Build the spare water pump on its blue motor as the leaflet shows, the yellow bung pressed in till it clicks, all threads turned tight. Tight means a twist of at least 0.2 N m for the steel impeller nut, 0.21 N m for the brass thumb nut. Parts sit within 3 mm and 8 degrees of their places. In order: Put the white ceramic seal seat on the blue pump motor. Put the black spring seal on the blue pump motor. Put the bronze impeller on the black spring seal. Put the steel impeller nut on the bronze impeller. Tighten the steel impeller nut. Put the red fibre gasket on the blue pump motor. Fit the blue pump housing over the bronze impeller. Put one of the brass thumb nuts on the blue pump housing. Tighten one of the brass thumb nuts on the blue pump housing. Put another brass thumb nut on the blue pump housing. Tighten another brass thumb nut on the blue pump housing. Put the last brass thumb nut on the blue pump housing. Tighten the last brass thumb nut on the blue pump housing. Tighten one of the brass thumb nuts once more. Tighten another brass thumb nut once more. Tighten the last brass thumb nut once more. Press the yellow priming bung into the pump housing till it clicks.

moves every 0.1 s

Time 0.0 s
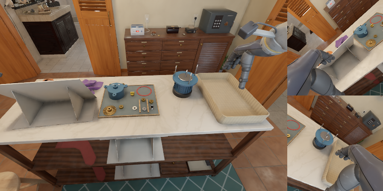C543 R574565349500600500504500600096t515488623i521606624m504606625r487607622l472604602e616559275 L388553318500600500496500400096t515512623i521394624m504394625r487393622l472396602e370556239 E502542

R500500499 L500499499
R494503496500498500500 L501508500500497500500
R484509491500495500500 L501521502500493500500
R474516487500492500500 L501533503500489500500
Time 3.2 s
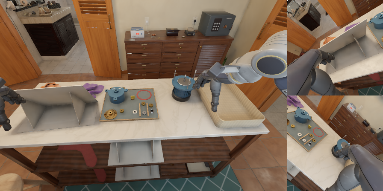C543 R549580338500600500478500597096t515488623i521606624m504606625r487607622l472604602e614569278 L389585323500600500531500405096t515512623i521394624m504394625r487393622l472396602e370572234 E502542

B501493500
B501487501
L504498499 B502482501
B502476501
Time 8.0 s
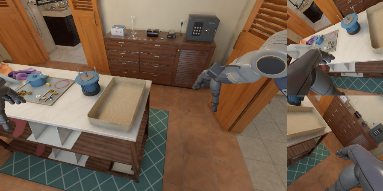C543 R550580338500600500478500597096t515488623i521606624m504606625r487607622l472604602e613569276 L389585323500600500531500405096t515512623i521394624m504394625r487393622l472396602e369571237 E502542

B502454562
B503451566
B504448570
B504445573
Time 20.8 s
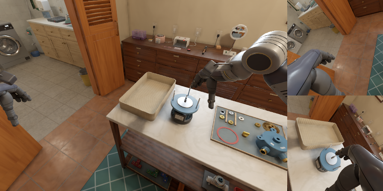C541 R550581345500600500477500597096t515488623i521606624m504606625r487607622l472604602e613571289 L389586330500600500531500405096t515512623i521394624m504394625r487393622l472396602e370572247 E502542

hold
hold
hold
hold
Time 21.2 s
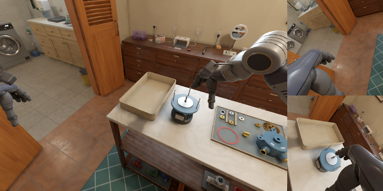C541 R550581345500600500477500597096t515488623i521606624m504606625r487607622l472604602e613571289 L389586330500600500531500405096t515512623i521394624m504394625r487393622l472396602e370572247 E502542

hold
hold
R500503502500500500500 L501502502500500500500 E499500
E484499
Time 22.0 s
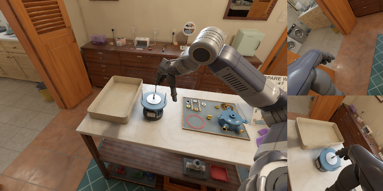C540 R508582356500600501446500584096t515488623i521606624m504606625r487607622l472604602e587572325 L362586288499600500562501421096t515512623i521394624m504394625r487393622l472396602e372572203 E482541

L499501502 E380494
E399495
E433497
hold
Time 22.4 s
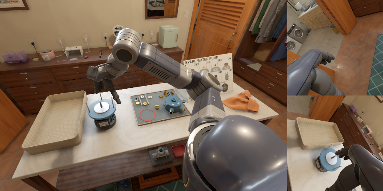C539 R457582351500600501417500555096t515488623i521606624m504606625r487607622l472604602e542572353 L351587229499600500588500453096t515512623i521394624m504394625r487393622l472396602e393573156 E459540

hold
hold
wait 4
Rm500497500
Ri498500500m500480498r500487501l500497502
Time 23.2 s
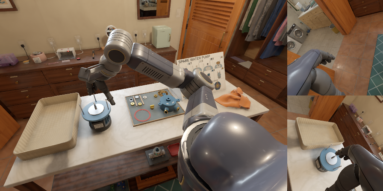C539 R453582349500600501415500553096t515488623i521606624m504606625r487607622l472604602e538572354 L351587225499600500589500455096t515512623i521394624m504394625r487393622l472396602e396573153 E457540

Ri496500500m500453483r500460494l502476507
Ri495500500m502445459r502440468l506444494
Rm503463455r503451451l507440465
Ri498500500m502487469r502478455l504465454
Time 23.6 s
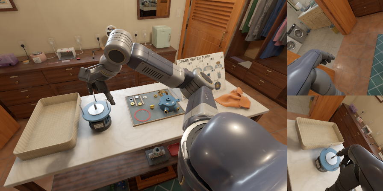C539 R453582349500600501415500553073t515488623i516604624m506546587r489544590l478546594e538572354 L351587225499600500589500455096t515512623i521394624m504394625r487393622l472396602e396573153 E457540

Rr501496477l501493469
Rl500503489
R499501503t500501500i500498500r500500497l501501495
R505505509500501500500t500510501i500490501
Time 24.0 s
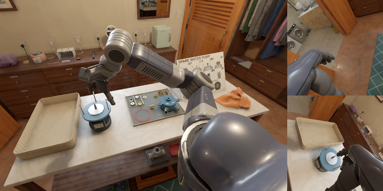C539 R454582350500600501415500553071t515488623i515604624m506544575r490540567l479540562e538572354 L351587225499600500589500455096t515512623i521394624m504394625r487393622l472396602e396573153 E457540

R514510518500503500500t500514501i500487501
R524515528499504500500t500513499i500485494
R532519537499505500500t500512493i500486487e543518481
R536522542500506500500t500513485i500488484e544519477
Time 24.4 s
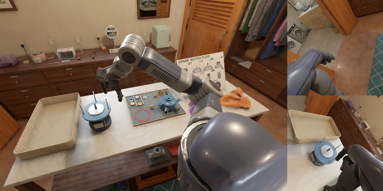C539 R464588361501600500418500558044t515506622i515584618m506544575r490540566l479539560e548579350 L351587225499600500589500455096t515512623i521394624m504394625r487393622l472396602e396573153 E457540

R537522543500507500500t500510485i500494491e543521474
R537522543500507500500t500504491i501497495e538519473
R537523543500506500500t500501498i500501500e534518473
R537523543500506500500t500508499i501493498m500500498r500501499l500500498e530517474
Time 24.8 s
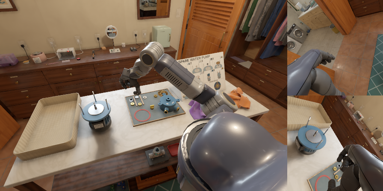C539 R481598379501600500424500566031t516515608i516577608m506544575r490540566l479539560e559587342 L351587225499600500589501455096t515512623i521394624m504394625r487393622l472396602e395573153 E457540

R537523543500507500500t500502499i500499499m500500499r500501500l500500499e527514475
R537523543500507500500t501510497i502489496m500500498r500501499l500500498e523512477
R537523543500507500500t501498499i500502500m500500501r500500501l500500501e520511479
R535522540500506500500e517510481
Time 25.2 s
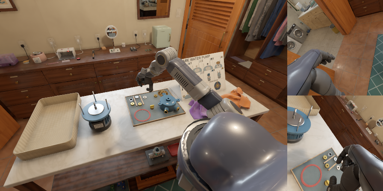C539 R497607397501600500432501573020t516522606i517570606m506544573r490540565l479539559e563591337 L351586225499600500589501455096t515512623i521394624m504394625r487393622l472396602e395573153 E457540

R531519535500505500500e515506484
R523515528500504500500e514504486
R516512521501503500500e513504487
R508507513501502500500
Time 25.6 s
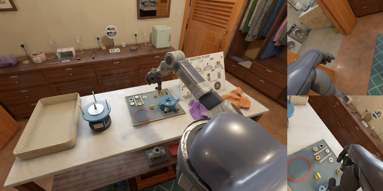C539 R508614409500600500436500577027t517518607i516576607m506544574r490540566l478539560e564593336 L351587225499600500589501455096t515512623i521394624m504394625r487393622l472396602e395573153 E457540

R503503505
hold
hold
hold
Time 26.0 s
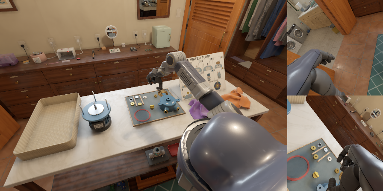C539 R509614410500600500437500578027t517518607i516576607m506544574r490540566l478539560e564593336 L351587225499600500589501455096t515512623i521394624m504394625r487393622l472396602e395573153 E457540

hold
R498502503
R497503504
R497503504
R498503503
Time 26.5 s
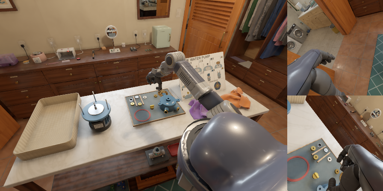C539 R509615410500600500437500578027t517518607i516576607m506544574r490540566l478539560e563593336 L351587225499600500589501455096t515512623i521394624m504394625r487393622l472396602e395573153 E457540

hold
hold
hold
B502498500
B510492502
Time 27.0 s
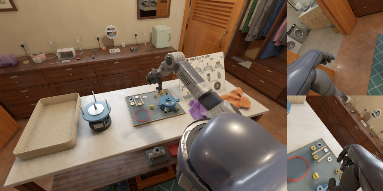C539 R509615410500600500437500578027t517518607i516576607m506544574r490540566l478539560e563593337 L351587225499600500589501455096t515512623i521394624m504394625r487393622l472396602e395573153 E457540

B521482505
B531472508
B539466510
B545465515
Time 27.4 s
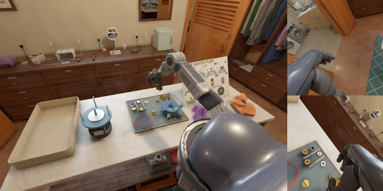C539 R512615412502600501437501578027t517518607i516576607m506544574r490540566l478539560e571594339 L354589227501600500589500455096t515512623i521394624m504394625r487393622l472396602e402573156 E457540

B541471515
B529476507
B515485502
hold
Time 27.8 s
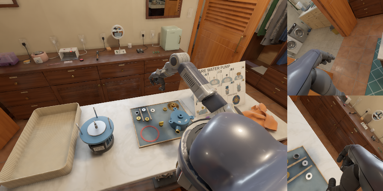C540 R514617407500600499437501578027t517518607i516576607m506544574r490540566l478539560e571594328 L356587222499600499589500455096t515512623i521394624m504394625r487393622l472396602e404573145 E457540

hold
hold
hold
hold
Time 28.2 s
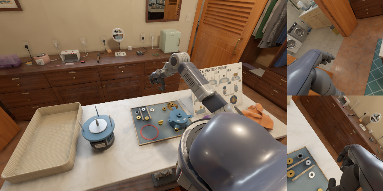C539 R514614410500600501437499578027t517518607i516576607m506544574r490540566l478539560e571595337 L356587224500600501589501455096t515512623i521394624m504394625r487393622l472396602e403573154 E457540

hold
hold
hold
hold
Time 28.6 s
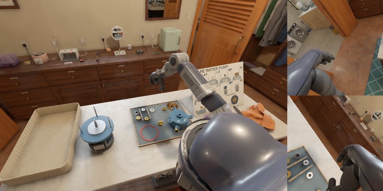C540 R514616409500600500437500578027t517518607i516576607m506544574r490540566l478539560e571594333 L356587224499600500589500455096t515512623i521394624m504394625r487393622l472396602e403573150 E457540

hold
R500519503 L500501504
R501537505
R502551504
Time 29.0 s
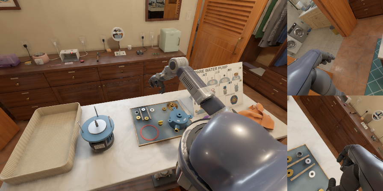C539 R515623410501600500437500578027t517518607i516576607m506544574r490540566l478539560e570598332 L356587225499600500589501455096t515512623i521394624m504394625r487393622l472396602e403573152 E457540

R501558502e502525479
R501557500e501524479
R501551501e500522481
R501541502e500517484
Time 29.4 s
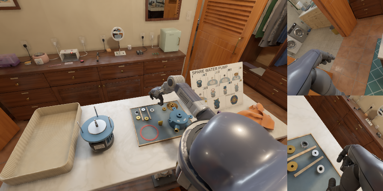C539 R515646409500600500437500578027t517518607i516576607m506544574r490540566l478539560e568608326 L356587225499600500589501455096t515512623i521394624m504394625r487393622l472396602e403573151 E457540

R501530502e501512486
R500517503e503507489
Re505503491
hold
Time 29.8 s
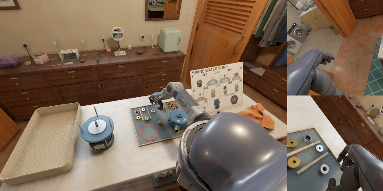C539 R515654409500600500437500578027t517518607i516576607m506544574r490540566l478539560e567611325 L356587225499600500589501455096t515512623i521394624m504394625r487393622l472396602e403573151 E457540

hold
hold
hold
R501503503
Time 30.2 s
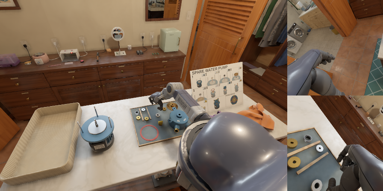C539 R515654409500600500437500578027t517518607i516576607m506544574r490540566l478539560e567611325 L356587225499600500589501455096t515512623i521394624m504394625r487393622l472396602e403573151 E457540

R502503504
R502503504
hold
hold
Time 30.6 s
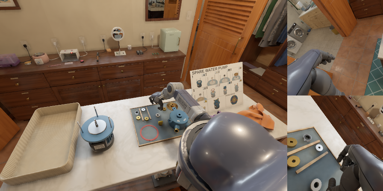C539 R516654409500600500437500578027t517518607i516576607m506544574r490540566l478539560e567611325 L356587225499600500589501455096t515512623i521394624m504394625r487393622l472396602e403573151 E457540

R503502495499512500500
R505501487499524500500
R506500483500530500500
R506500482500534500500
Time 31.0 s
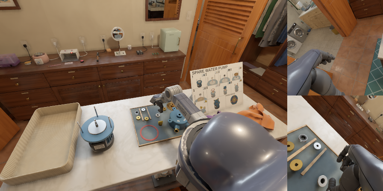C539 R518653404500600500462500593027t517518607i516576607m506544574r490540566l478539560e567617318 L356587225499600500589501455096t515512623i521394624m504394625r487393622l472396602e403573151 E457540

R506501485500536500500e493520478
R505503489500534500500e490516486
R503506494499528500500e489512491
R502508497499520500500e490509494
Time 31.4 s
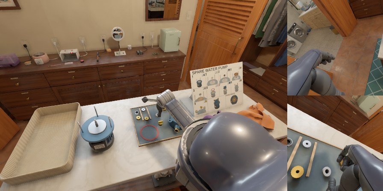C539 R520653398499600500511500599027t517518607i516576607m506544574r490540566l478539560e563623313 L356587225499600500589501455096t515512623i521394624m504394625r487393622l472396602e403572152 E457540

R501506499499510500500
hold
R499503502500500499500
hold
